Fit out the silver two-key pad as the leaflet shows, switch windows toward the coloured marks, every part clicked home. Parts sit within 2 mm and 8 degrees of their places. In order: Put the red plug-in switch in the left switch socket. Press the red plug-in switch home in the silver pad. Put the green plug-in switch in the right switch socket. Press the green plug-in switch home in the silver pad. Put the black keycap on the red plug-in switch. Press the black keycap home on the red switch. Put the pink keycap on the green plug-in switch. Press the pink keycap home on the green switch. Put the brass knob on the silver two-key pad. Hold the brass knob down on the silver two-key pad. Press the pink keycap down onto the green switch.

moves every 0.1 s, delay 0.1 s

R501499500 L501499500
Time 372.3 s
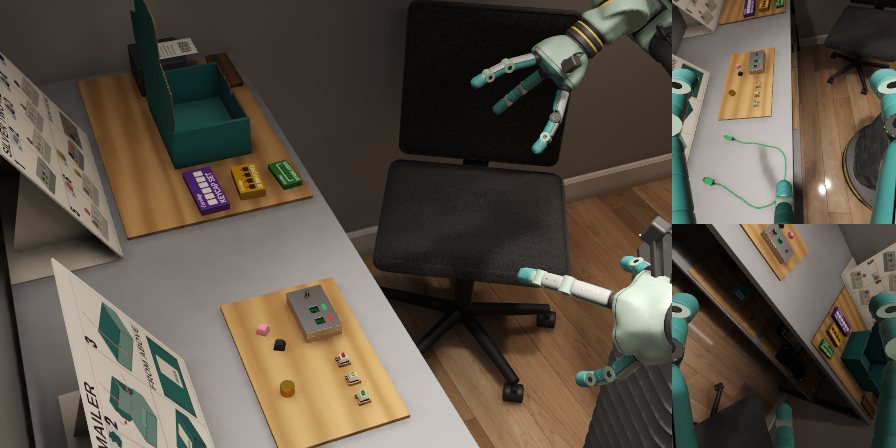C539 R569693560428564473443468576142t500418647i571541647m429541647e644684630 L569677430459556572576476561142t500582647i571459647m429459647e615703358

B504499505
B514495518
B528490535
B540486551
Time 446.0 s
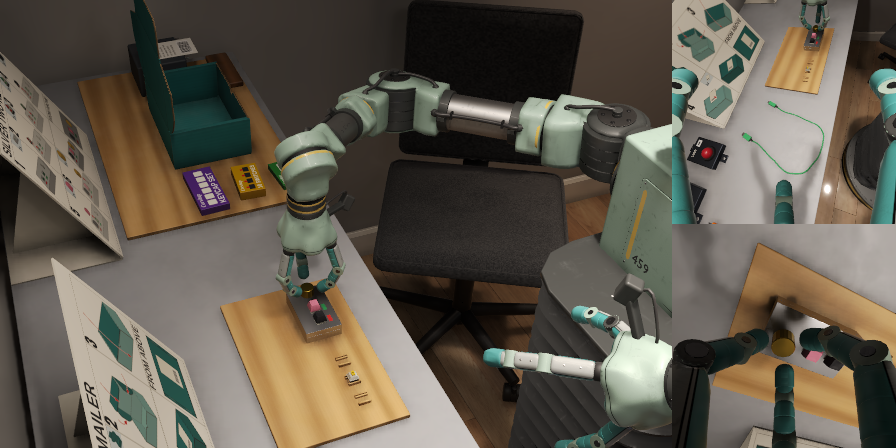C539 R488746516500600499527500404031t500477646i521512646m480512647e525697575 L555677406440556557555476580142t500582647i571459647m429459647e621703351

R501496500
hold
hold
Rt500504500i496498500m504497500
hold
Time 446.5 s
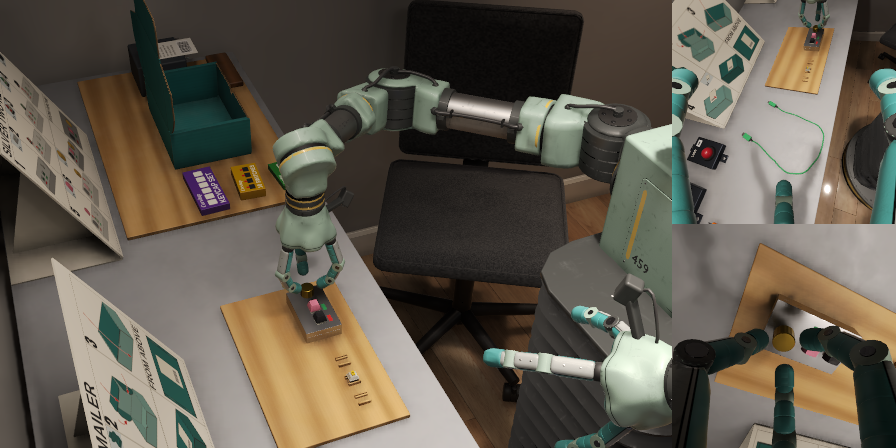C539 R488744516500600500527500404030t500477646i520511646m480512647e525696575 L555677406440556557555476580142t500582647i571459647m429459647e621703351

R501499500t500504500m504497500
Rt500504500i496498500m505497500
Rt500504500i496498500
Rt500504500i496498500m505497500
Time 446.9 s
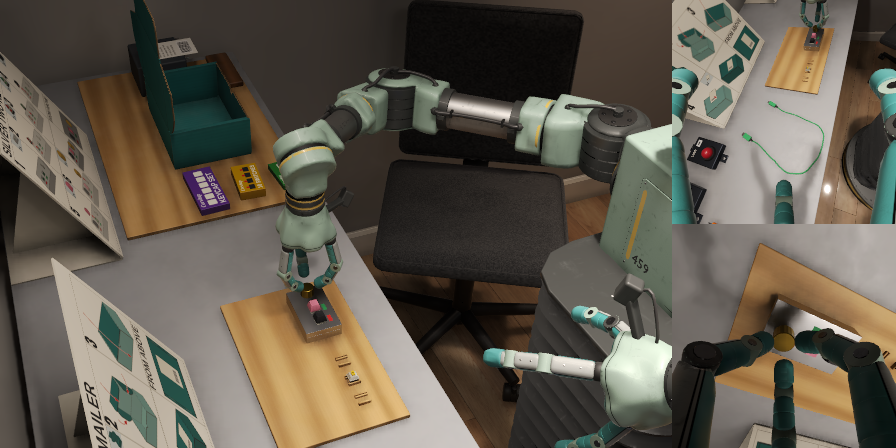C539 R488744516500600500527500404018t500483646i515509646m486508647e525696575 L555677406440556557555476580142t500582647i571459647m429459647e621703351

Rt500504500i496498500m505497500
Rt500504500i496498500m505497500
Rt500504500i496497500m505497499
Rt500504500i496497500m505497499
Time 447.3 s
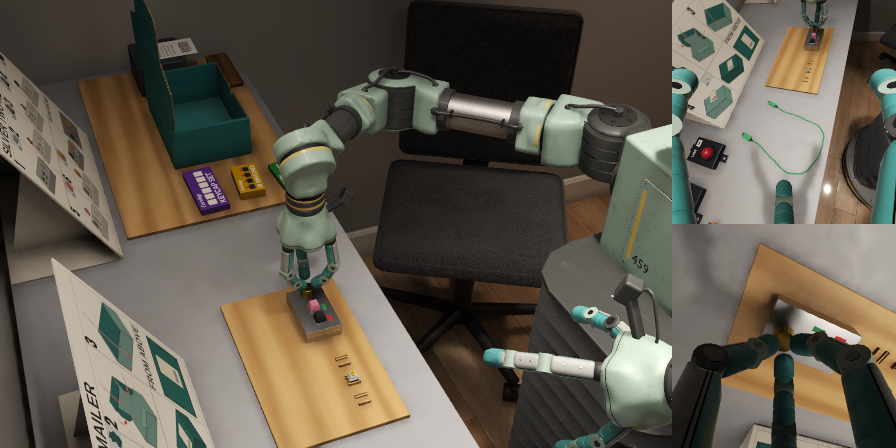C539 R488744516500600500527500404007t500488646i511507647m491505647e525696575 L555677406440556557555476580142t500582647i571459647m429459647e621703351

Rt500504500i496497500m505497500
Rt500504500i496498500
Rt500505500i495498500
Rt500505500i495498499
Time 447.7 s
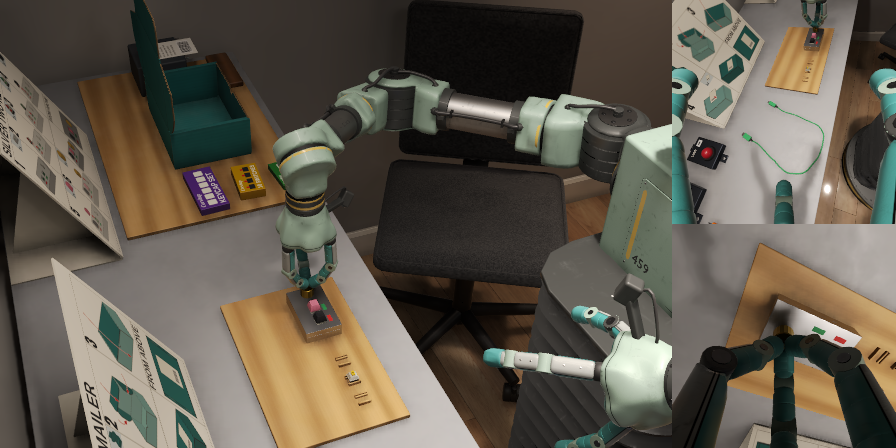C539 R488744515500600500527500404000t500491647i508504648m494503648e525696575 L555677406440556557555476580142t500582647i571459647m429459647e621703351

Rt500504498i494497497m506496497
Rt500505497i493496496m507496496
R501500500
Rm507496496
R501501500
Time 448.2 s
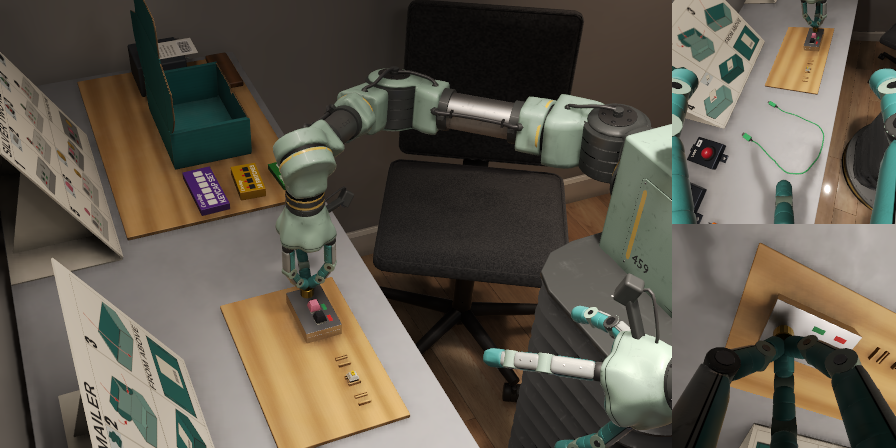C539 R488745515500600500527500404000t500492647i507504647m494503648e525696575 L555677406440556557555476580142t500582647i571459647m429459647e621703351

hold
hold
hold
R501501501
R501504501t500504498i494496497
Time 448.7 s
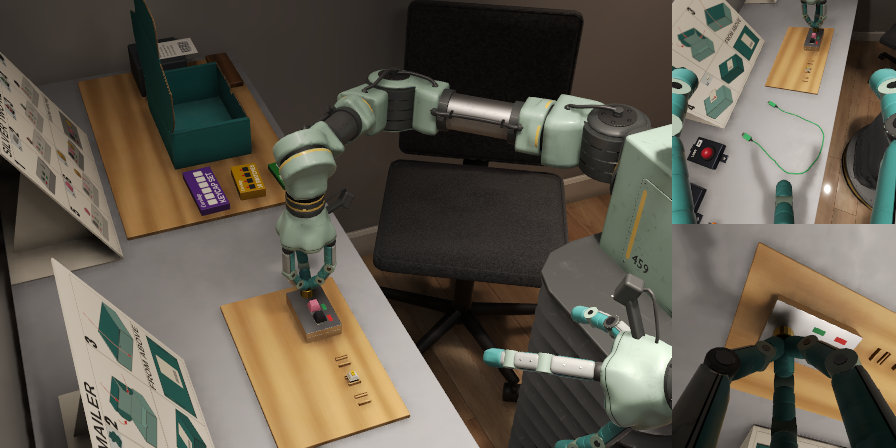C539 R488745515500600500527500404000t500492647i507504647m494503648e525697575 L555677406440556557555476580142t500582647i571459647m429459647e621703351

R501507501m506497497
R501509500m506497497
R501511501
Rt500510494i487493492m513494492
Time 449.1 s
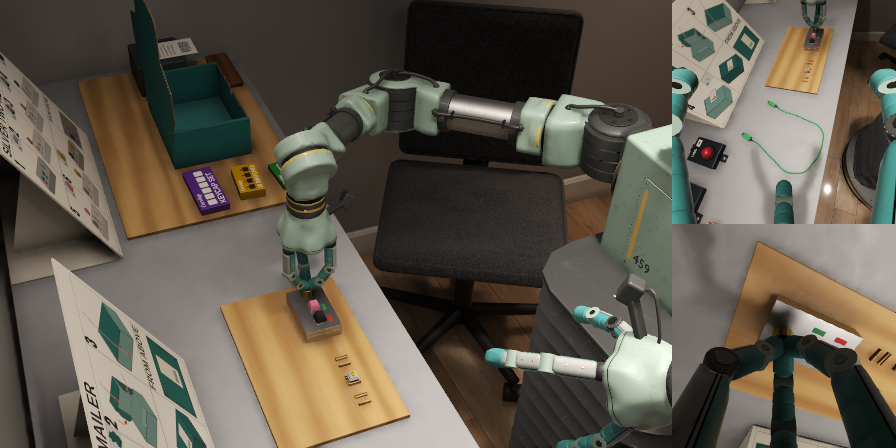C539 R488746515499600499527500404000t500492647i507503647m495502647e525697575 L555677405440556557555477580142t500582647i571459647m429459647e621703351

Rt500523485i472485477m528485476
Rt500534473i461479458m539479457
Rt500535472i460479456m540478455
Rt500534473i461479457m539478456
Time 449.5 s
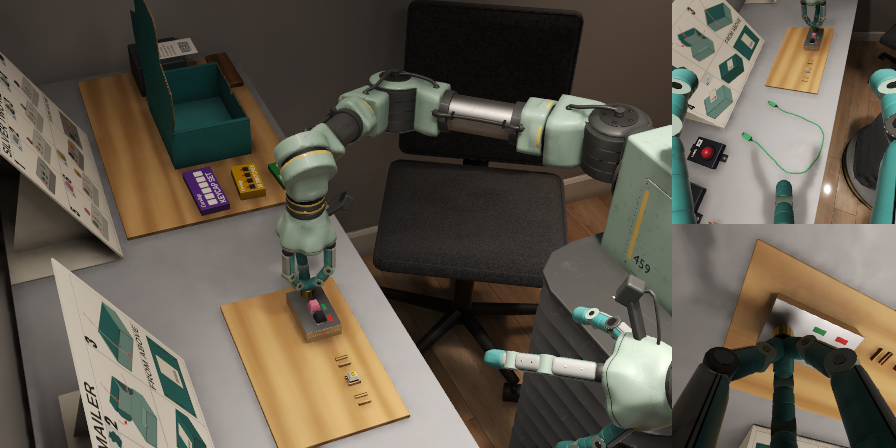C539 R488746515499600499527500404000t500494646i505502646m496502646e525697575 L555677405440556557555476580142t500582647i571459647m429459647e621703351

R502506502t500529477i464481463m536480462
R502500502t500512491i482491484m518490484
R502495502t500490499i506505498m493504498
R502491502t500482501i516510501m483510501
R502488501t500483502i515510502
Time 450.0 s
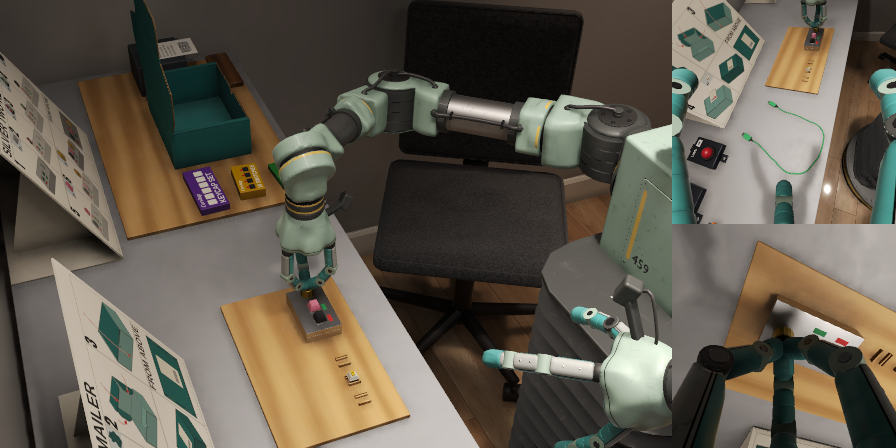C539 R488745515500600500527500404008t500486645i510505644m491505644e525697575 L554677405440556557555476580142t500582647i571459647m429459647e621703351

R502489501
R502492500
hold
hold
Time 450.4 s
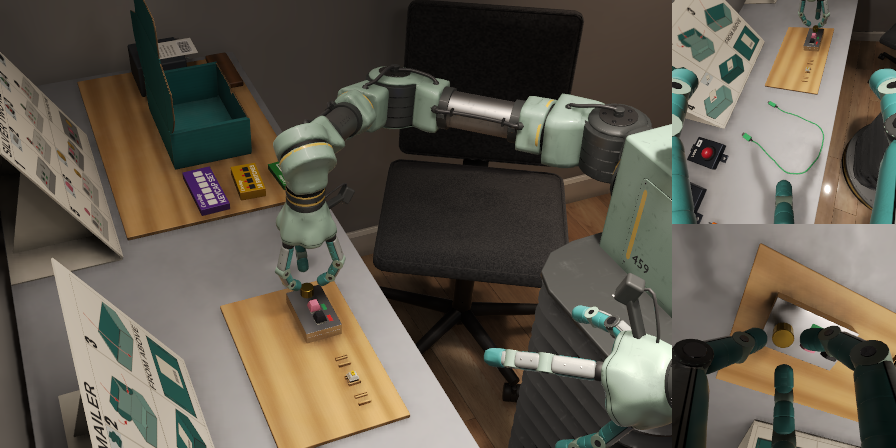C539 R488742515500600500527500404033t500475647i521512646m479512647e525695575 L555677406440556557555476580142t500582647i571459647m429459647e621703351

hold
hold
R501500501t500504500i497498500m504498500
R501501501t500505500i496498500m505497500
R500502501t500505500i496498500m505497500
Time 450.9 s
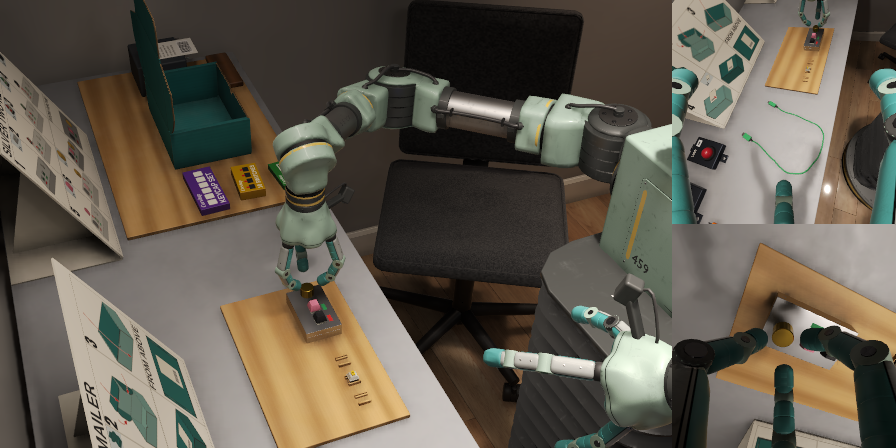C539 R488743515500600500527500404028t500478647i519511647m481511647e525695575 L555677406440556557555476580142t500582647i571459647m429459647e621703351

R500502500t500505500i496498500m505497500
R501502500t500505500i496497500m505497500
R501502500t500505500i496497500m505497500
R501502501t500505500i496497500m505497500
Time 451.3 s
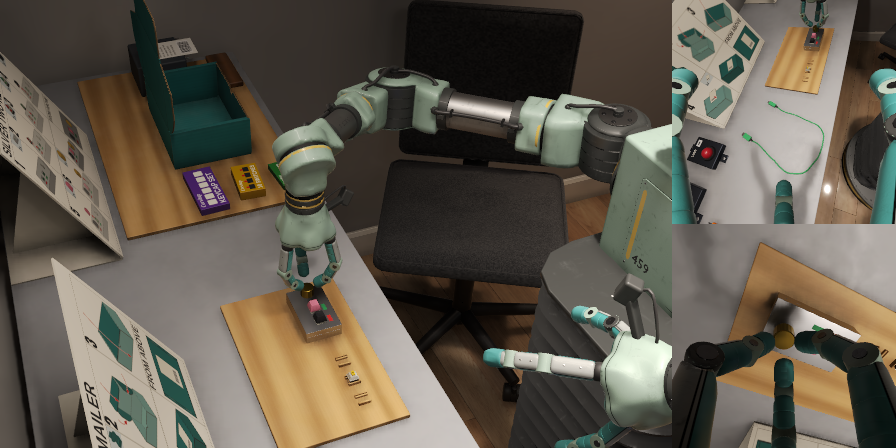C539 R488744515500600500528500404016t500484647i515509647m487508647e525696575 L555677406440556557555476580142t500582647i571459647m429459647e621703351

R501502501t500505500i496498500m505497500
R501502501t500505500i495498500m505497499
R501502500t500505500i495498500m506497499
R501505500t500505500i495497500m505497500
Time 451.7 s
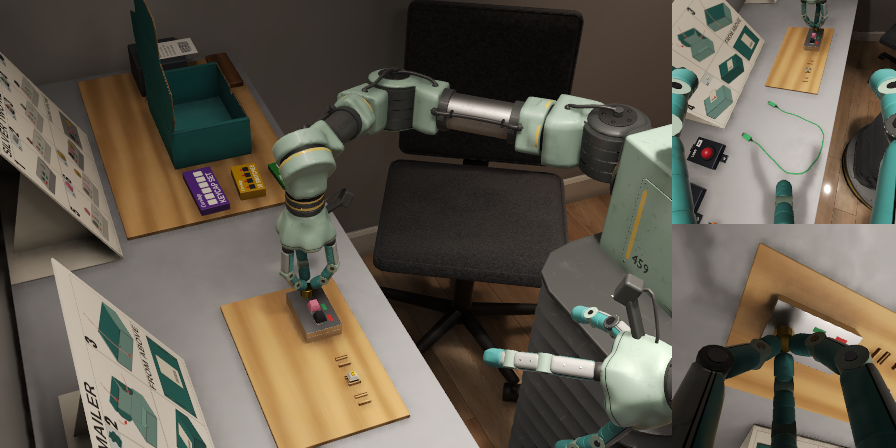C539 R488745516500600500527500404004t500490647i510506647m493504647e525697575 L555677406440556557555476580142t500582647i571459647m429459647e621703351

R501508500t500505500i495497500m504498500
R501510500t500505500i495497500
R501514501t500508496i490495494m510495494
Rt500522486i474485480m526485479
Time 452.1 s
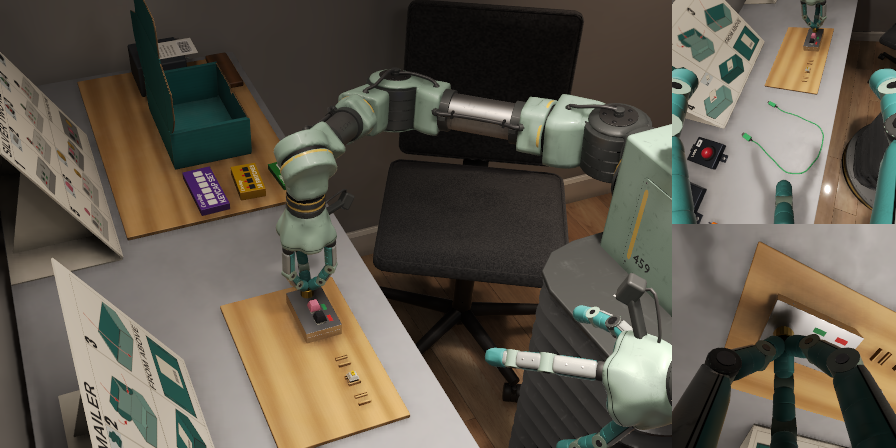C539 R488746515499600500527500404000t500492648i508505648m494504648e525697575 L555677406440556557555477580142t500582647i571459647m429459647e621703351

Rt500533475i462478462m538478461
Rt500534472i461478457m540476455
R501513501
Rt500533473m539477456
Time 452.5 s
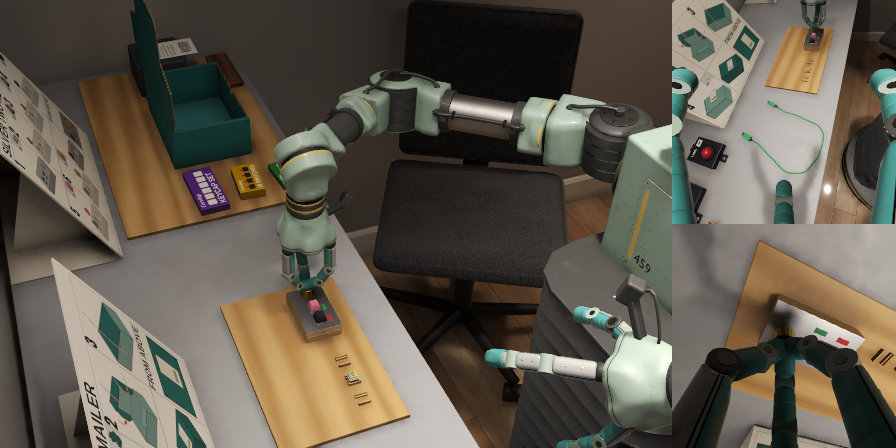C539 R488746515499600500527500404000t500495646i506503646m496503646e525697575 L555677405440556557555476580142t500582647i571459647m429459647e620703351

R502512502t500532474i462479459m538477457
R502506501t500522483i472484473m528483472
R502500501t500499496i495498493m504497493
R502494501t500483501i514508501m485508501
R501489502t500482502i515510502m483510502
R502486502i514509503m485509503
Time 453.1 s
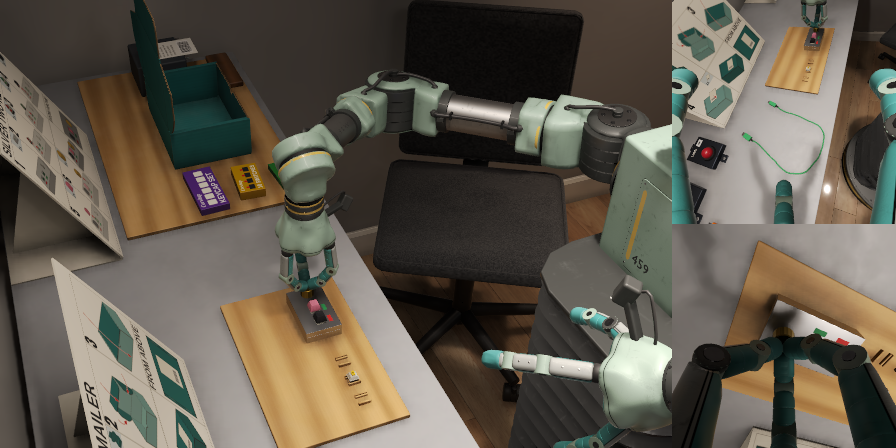C539 R488745515500600500527500404017t500482646i514508645m487508645e525696575 L554677405440556557555476580142t500582647i571459647m429459647e621703351

R502489501
Rt500498500
hold
hold
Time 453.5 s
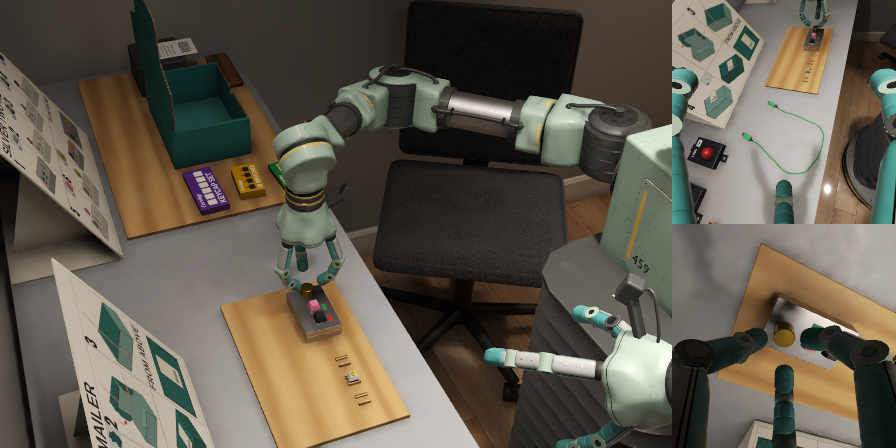C539 R488743516500600500527500404034t500475647i522512647m479513647e525695575 L555677405440556557555476580142t500582647i571459647m429459647e621703351

hold
hold
Rt500504500i496498500m504497500
R501501500t500505500m505497500
R501502500t500505500i496498500
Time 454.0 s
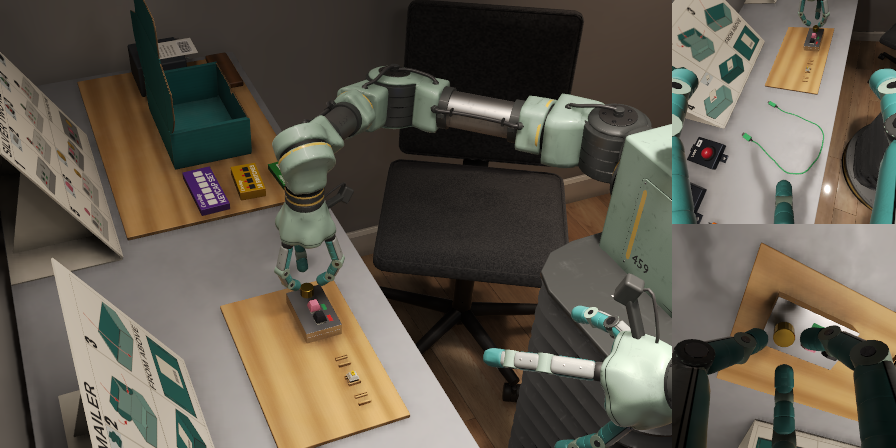C539 R488743516500600500527500404028t500478647i519511647m481511647e525695575 L555677406440556557555476580142t500582647i571459647m429459647e621703351

R501503500t500505500i495497500m505497500
R501502501t500505500m505497500
Rt500505500i495497500m505497500
R501501501t500505500i495497500m505497500
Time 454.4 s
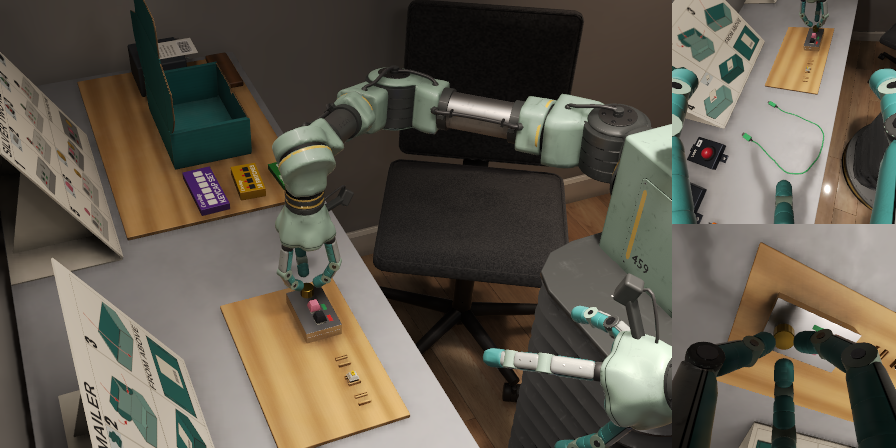C539 R488744516500600500527500404016t500484647i515508647m487508647e525696575 L555677406440556557555476580142t500582647i571459647m429459647e621703351

R501502500t500505500i495497500m505497500
R502502500t500505500i495497500m505497500
R502503500t500505500i495497500m505497500
R501504500t500505500i495497499m506497499
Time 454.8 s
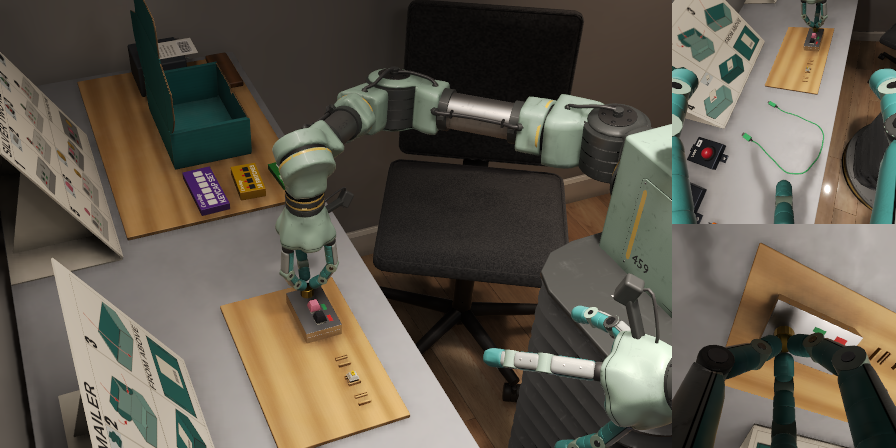C539 R488745516500600500527500404003t500491647i509505647m492505647e525696575 L555677406440556557555476580142t500582647i571459647m429459647e621703351

R501507501t500505500i495497499
R501508501t500504498i494497497m506496497
R501512501t500510494i487493492m513492492
R501515501t500523485i472484477m529483476
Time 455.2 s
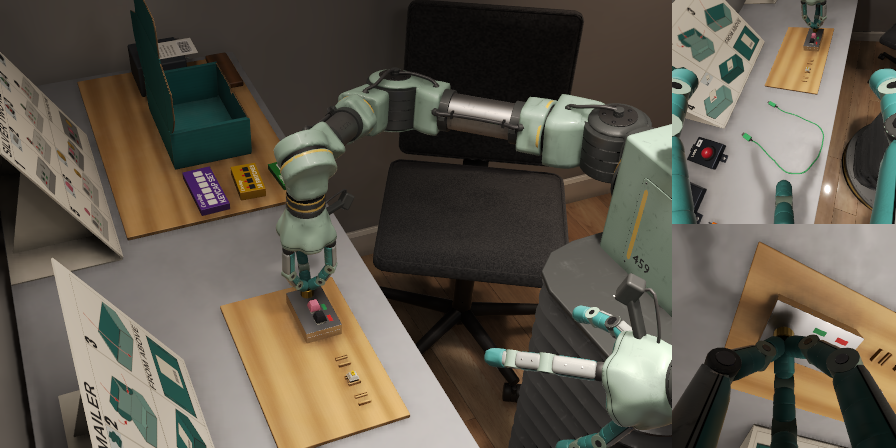C539 R488746515499600499528500404000t500493647i507503647m494503647e525697575 L555677405440556557555477580142t500582647i571459647m429459647e621703351

R501517502t500533474i462478459m539478458
R502517502t500533473i461478457m539477456
Rt500532474i462478458m539477457
hold
hold
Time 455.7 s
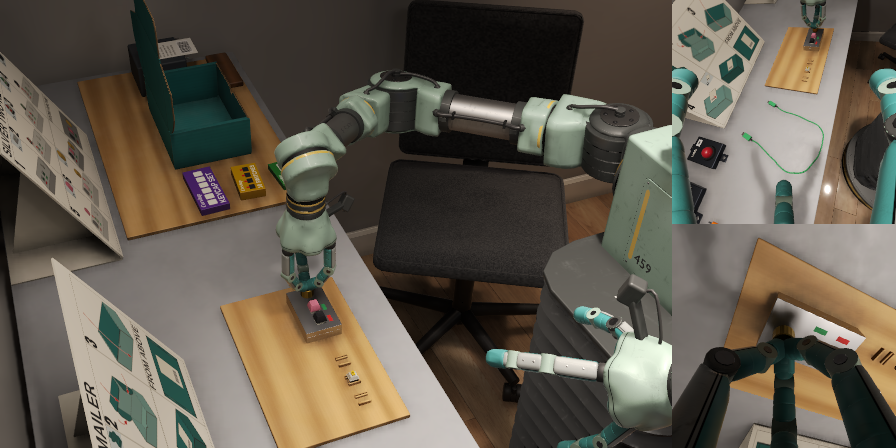C539 R488746515498600499527500404000t500495645i505503645m495503645e525698575 L555677405440556557555476580142t500582647i571459647m429459647e621703351

R502509502t500528479i465480465m535479464
R502501503t500511491i483490485m518490484
R502495503t500489500i507504499m493504499
R503490502t500481501i516510501m483510501
R503487501t500483502
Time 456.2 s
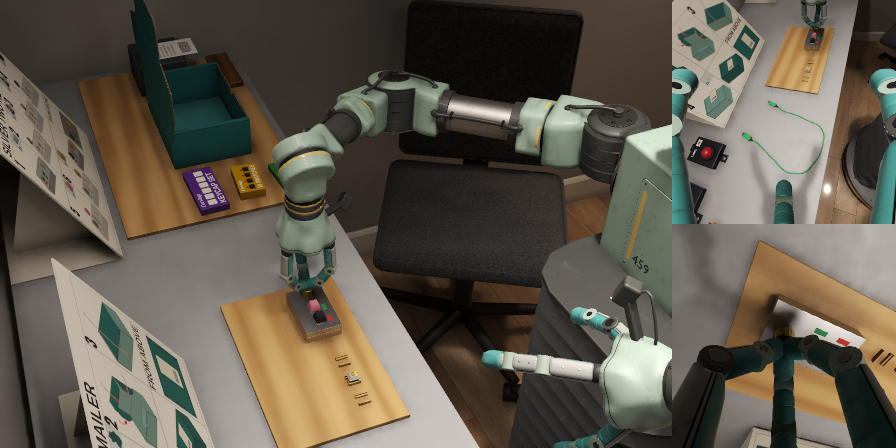C539 R488745516500600500527500404009t500486645i510505644m490505644e525697575 L554677405440556557555476580142t500582647i571459647m429459647e620703351

R503488501
Ri505503501m495503501
R500496500
hold
